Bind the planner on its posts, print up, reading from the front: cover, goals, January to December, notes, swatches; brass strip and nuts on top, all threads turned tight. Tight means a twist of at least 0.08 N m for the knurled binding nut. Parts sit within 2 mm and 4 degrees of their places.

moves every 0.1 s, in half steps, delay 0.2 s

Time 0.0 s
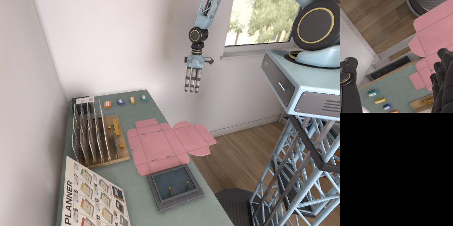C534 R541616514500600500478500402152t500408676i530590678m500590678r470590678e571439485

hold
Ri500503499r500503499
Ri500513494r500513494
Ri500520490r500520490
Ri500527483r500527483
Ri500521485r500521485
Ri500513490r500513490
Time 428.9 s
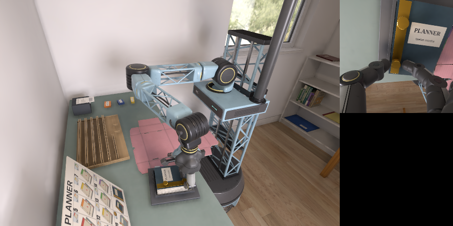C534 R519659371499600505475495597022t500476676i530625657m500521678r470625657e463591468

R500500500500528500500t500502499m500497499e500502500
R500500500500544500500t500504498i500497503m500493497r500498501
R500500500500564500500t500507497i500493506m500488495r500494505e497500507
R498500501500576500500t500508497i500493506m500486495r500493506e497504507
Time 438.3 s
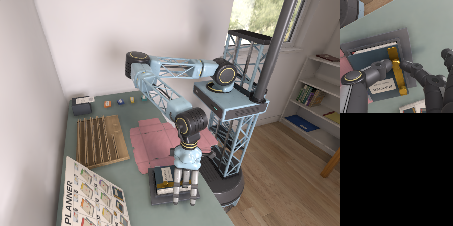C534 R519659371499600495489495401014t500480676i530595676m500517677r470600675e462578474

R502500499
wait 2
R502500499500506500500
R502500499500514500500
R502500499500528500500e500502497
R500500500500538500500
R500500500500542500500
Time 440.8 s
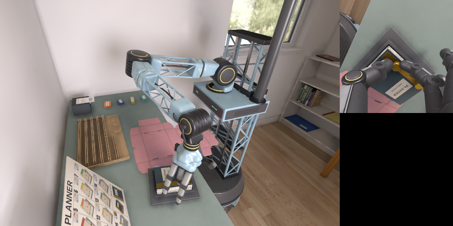C534 R520659370497600496439494421012t500481675i530594677m500516677r470600675e463576472

hold
R495500503500504500500
R495500503500508500500
R498500504500516500500
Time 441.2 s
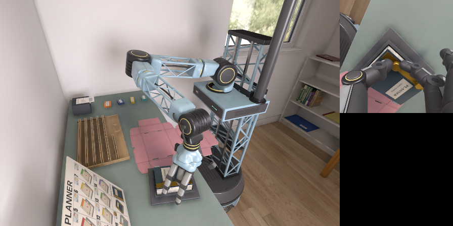C534 R520659370497600495437494422012t500481675i530594677m500516677r470600675e463576472

R498500504500522500500
R496500505501522502500e502498496
R496500505503520500500
R496500505502514499500
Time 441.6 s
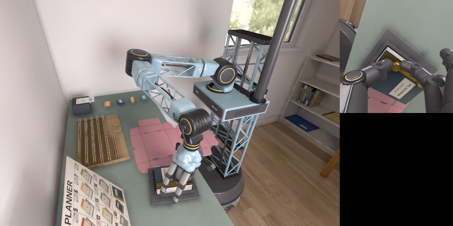C534 R520659370496600496428494431012t500482675i530594677m500517677r470600675e464575471

R496500505500506500500
hold
hold
R500500500500500500500
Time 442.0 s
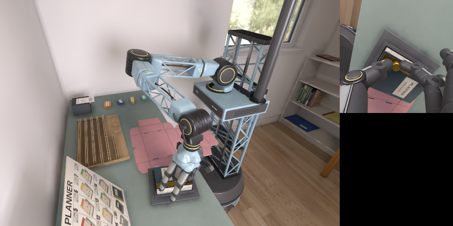C534 R520659370496600496424494435012t500482675i530594677m500517677r470600675e464575471

hold
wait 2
R500500500
hold
hold
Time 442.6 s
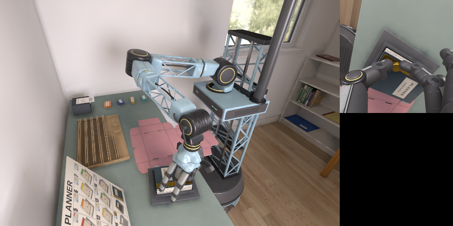C534 R520659370496600496424494435011t500482675i530594677m500516677r470600675e464575471

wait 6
R498500504500496500500t500507497m500488495
R496500508500492500500t500501500m500498500
R496500508500480500500t500499500m500501500
R495500506500466500500e497506507
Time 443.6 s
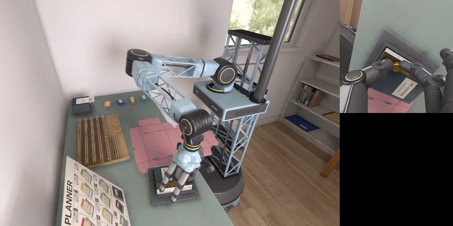C534 R520659370496600496425494434011t500482675i530594677m500516677r470600675e464574471

R495502503500446500500t500499500m500499499e494516509
R497500502500428500500m500499499
R497500502500420500500t500498499m500501499e494518509
R498500501500420500500m500502499
